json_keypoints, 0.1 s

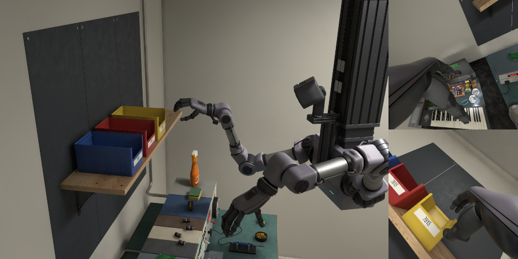R 670 -429 108, 86 -21 -47, 51 15 85, 50, tips 15 14 124, 23 79 125, 5 80 126, -14 80 122, -35 80 109. L 593 425 17, 0 0 -100, -100 0 0, 96, tips 15 12 123, 26 -105 124, 5 -106 125, -16 -106 122, -40 -102 103. Base. Camera 920 1400 705, -16 -92 -35, -98 17 0
{"right": {"points": [567.1, -403.8, 165.0, 652.0, -434.6, 78.5, 687.6, -423.9, 138.1], "thumb": [15.0, 14.1, 124.3], "index": [23.4, 79.0, 125.2], "middle": [5.0, 79.6, 125.8], "ring": [-13.7, 79.7, 121.8], "little": [-34.9, 79.6, 109.5]}, "left": {"points": [592.5, 424.3, 136.8, 534.5, 424.5, 16.8, 650.5, 424.5, 16.8], "thumb": [15.0, 12.0, 123.1], "index": [25.9, -105.4, 124.4], "middle": [5.0, -106.2, 125.3], "ring": [-16.1, -106.3, 121.7], "little": [-39.7, -102.0, 103.2]}, "base": [0.0, 0.0, 0.000]}

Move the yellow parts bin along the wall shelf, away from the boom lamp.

{"right": {"points": [597.2, -391.6, 172.5, 670.6, -414.5, 73.9, 712.8, -412.6, 129.8], "thumb": [14.5, 13.8, 123.9], "index": [23.3, 79.3, 125.0], "middle": [5.0, 79.8, 125.9], "ring": [-14.1, 79.2, 121.7], "little": [-34.7, 79.5, 109.5]}, "left": {"points": [592.4, 424.5, 136.7, 534.4, 424.5, 16.7, 650.4, 424.5, 16.8]}, "base": [0.0, 0.1, 0.000]}
